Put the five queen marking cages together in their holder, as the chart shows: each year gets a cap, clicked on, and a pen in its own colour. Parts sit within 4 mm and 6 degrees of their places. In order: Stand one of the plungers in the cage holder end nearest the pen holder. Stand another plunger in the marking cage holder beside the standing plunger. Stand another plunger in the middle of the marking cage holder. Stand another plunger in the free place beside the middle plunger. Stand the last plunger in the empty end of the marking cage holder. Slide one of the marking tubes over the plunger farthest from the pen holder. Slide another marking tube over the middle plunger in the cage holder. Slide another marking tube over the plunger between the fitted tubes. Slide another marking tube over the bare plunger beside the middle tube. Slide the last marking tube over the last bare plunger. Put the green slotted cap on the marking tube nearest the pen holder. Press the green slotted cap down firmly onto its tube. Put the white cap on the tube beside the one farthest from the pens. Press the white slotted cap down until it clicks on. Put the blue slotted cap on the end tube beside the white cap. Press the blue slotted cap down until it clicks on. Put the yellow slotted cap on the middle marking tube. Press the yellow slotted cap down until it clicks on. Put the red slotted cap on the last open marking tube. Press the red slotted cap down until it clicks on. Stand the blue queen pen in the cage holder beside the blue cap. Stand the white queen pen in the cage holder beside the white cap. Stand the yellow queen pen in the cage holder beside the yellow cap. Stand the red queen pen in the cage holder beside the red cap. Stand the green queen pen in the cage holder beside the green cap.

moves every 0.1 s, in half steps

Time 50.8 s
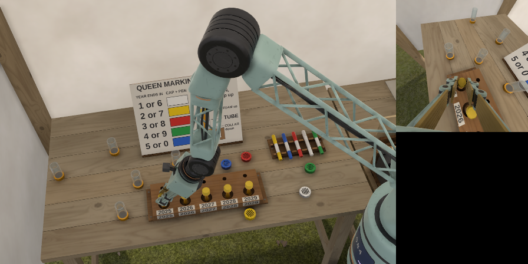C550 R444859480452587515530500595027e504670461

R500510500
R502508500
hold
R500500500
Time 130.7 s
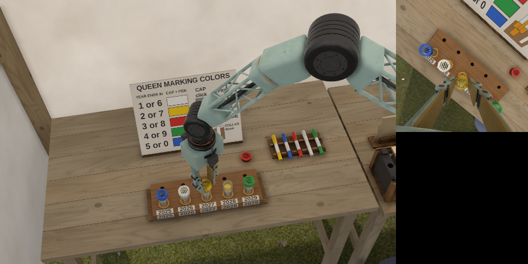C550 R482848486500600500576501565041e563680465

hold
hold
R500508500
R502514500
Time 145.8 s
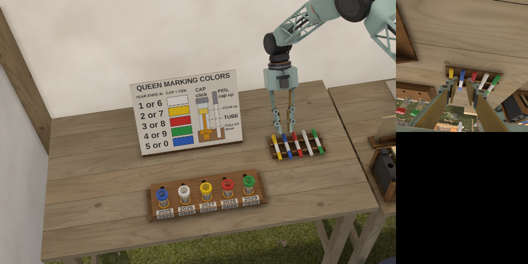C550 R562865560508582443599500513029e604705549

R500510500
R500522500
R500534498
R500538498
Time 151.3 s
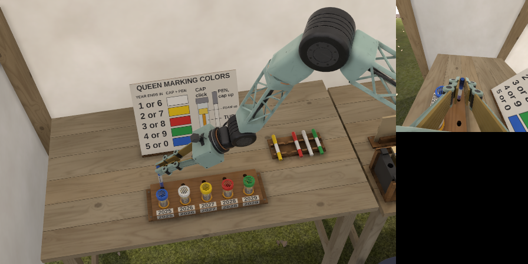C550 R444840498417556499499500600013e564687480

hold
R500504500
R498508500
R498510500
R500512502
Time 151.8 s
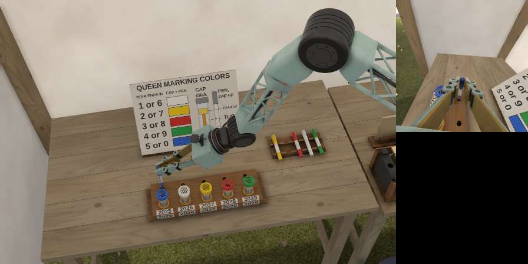C550 R444841498417556499499500600013e564688480

R502512502
R500512500
R498510500
R500510500
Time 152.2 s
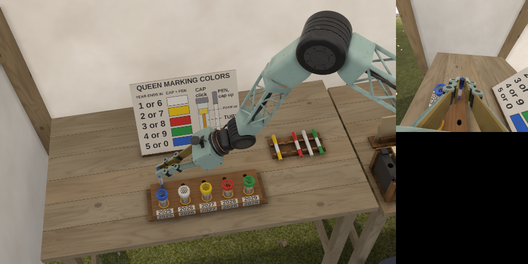C550 R444844498417556499499500600013e563690481

R500510500
R500512500
R500512500
R500512500
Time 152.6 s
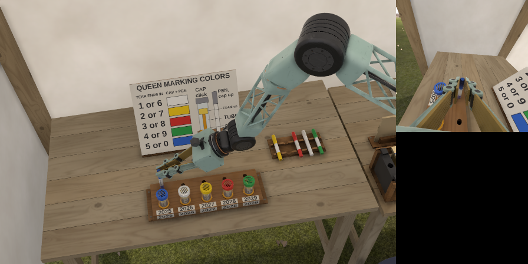C550 R444846498417556499499500600013e562692481

R500512500
R500512500
R500512500
R502512500
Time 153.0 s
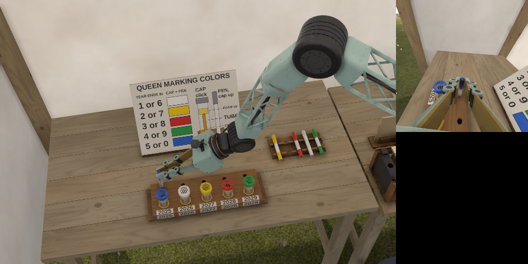C550 R444848498417556499499500600013e561694482

R500512500
R500510500
R500506500
hold
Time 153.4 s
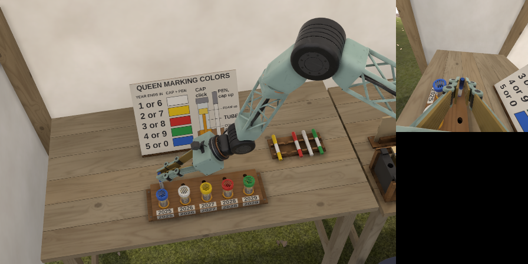C550 R444850498417556499499500600013e560696482

hold
hold
R500500500500500500510
hold
hold
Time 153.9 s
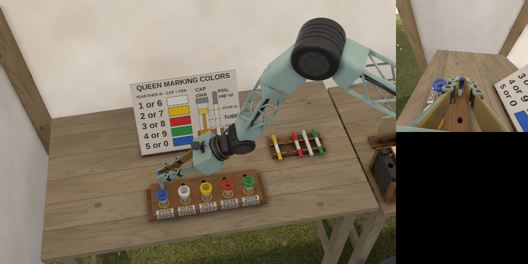C550 R444850498417556499499500600022e560696482

hold
R504492499500500500505
R512480500
R528474507500504500500
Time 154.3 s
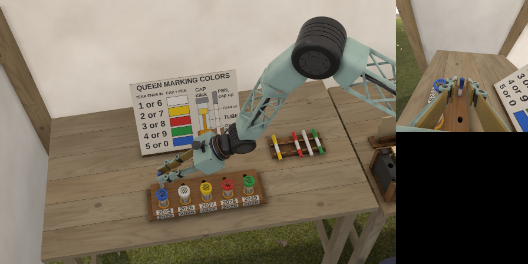C550 R445849498417556499499500600029e561694482

R545478520499506496500
R565492530498512490500
R578500542498522482500
R584506542499528476500
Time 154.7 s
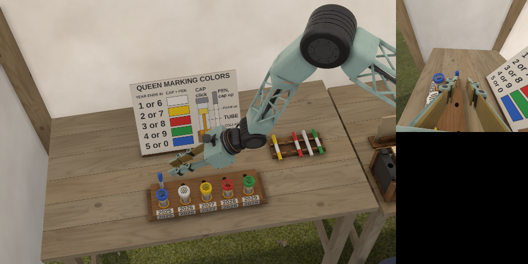C550 R458846503421560506508501600029e566685482

R582510543498530472500
R580512541496530468500
R582512541493530467500
R586510542491528465500
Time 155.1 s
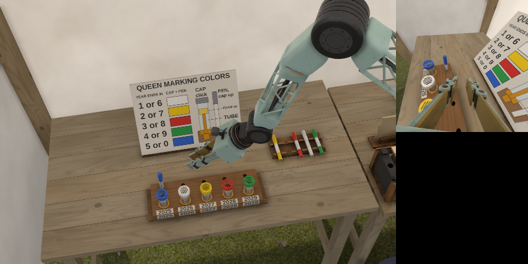C550 R475848512436574517528501596029e571676481

R589510546489526465500
R591512547485526466500
R591512547483524467500
R593512549481524467500
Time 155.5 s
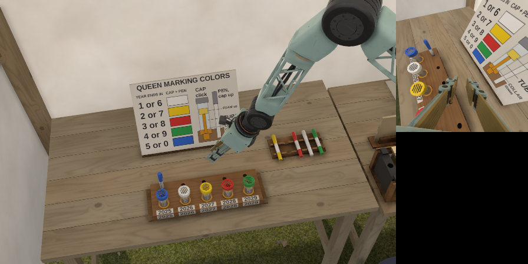C550 R493851520456588518544504590029e577670484

R594512551481524467500
R593512549480524469500
R594510551480524469500
R591510549480524469500
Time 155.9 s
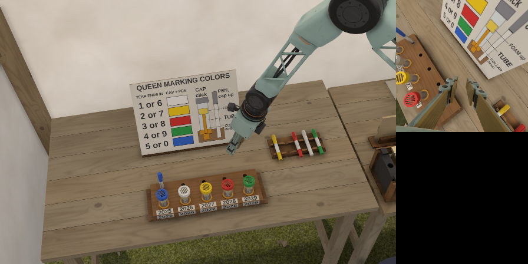C550 R512853530477597511559505580029e583668493

R591512545480526471500
R589512546478526472500
R589512546478524474500
R586510544477524474500
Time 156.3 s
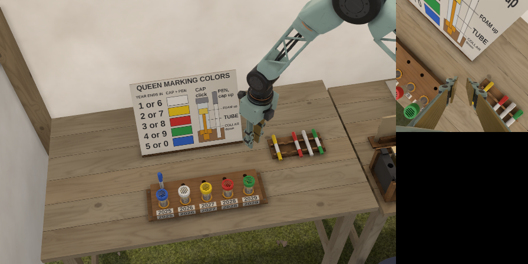C550 R531855539495600499573505568029e588671505

R586512542475526476500
R583510541473526477500
R581510539473526479500
R577510540474526481500
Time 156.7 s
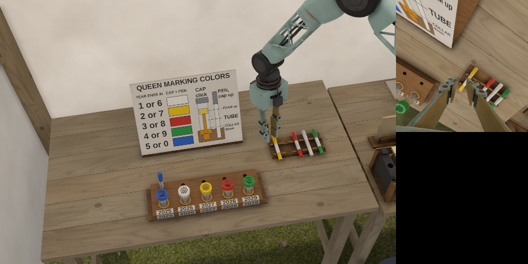C550 R548857546508598480585504552029e593677519

R575510538472526483500
R574512536472526483500
R573512537473526485500
R574512536473526485500
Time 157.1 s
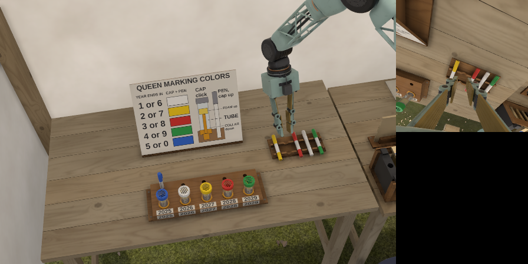C550 R563859554512591461594503535029e601687535

R577512540473528487500
R577516538476526491500
R574516536482522493500
R557518529491514496500
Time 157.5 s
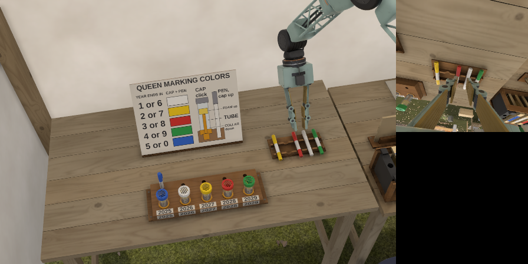C550 R579861561509583445599501517029e612697551

R532520516498508498500
R511518504
hold
R500502500
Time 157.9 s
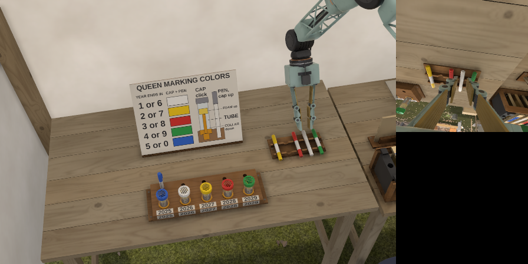C550 R583864563507582443599501513029e615699554

hold
hold
R500510498
R499522496
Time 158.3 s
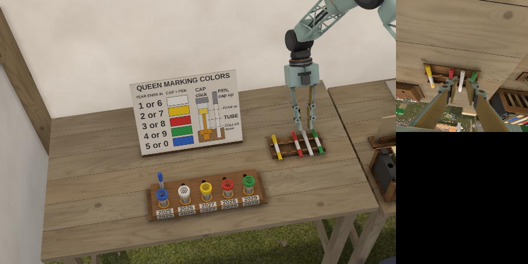C550 R583865563507582443599500513029e615699554

R500534498
R500538500
R500530500
R500520500500500500500
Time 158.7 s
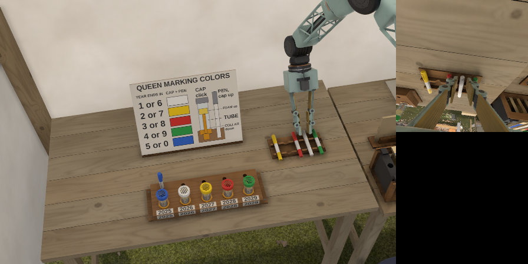C550 R583872563508582443599500514029e614705556

R500508500
R502506500500500500479
R500502500
hold
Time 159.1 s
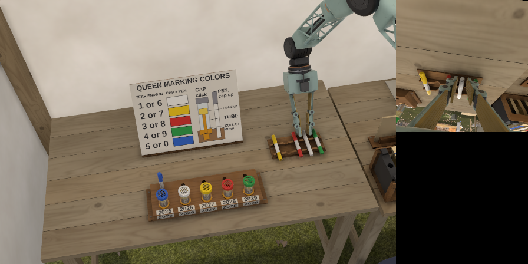C550 R583873563508582443599500514023e613706556

R498500500
hold
hold
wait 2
R500486500
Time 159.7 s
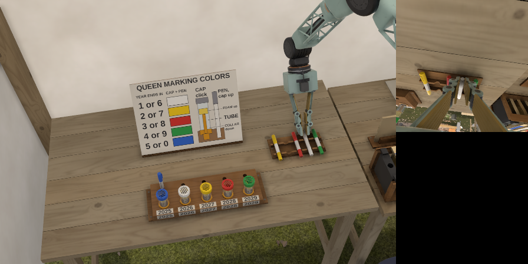C550 R583873563508582443599500514013e613706556

R498468500502500502500
R491436496504496501500
R482416489509490502500
R466418480515482503500
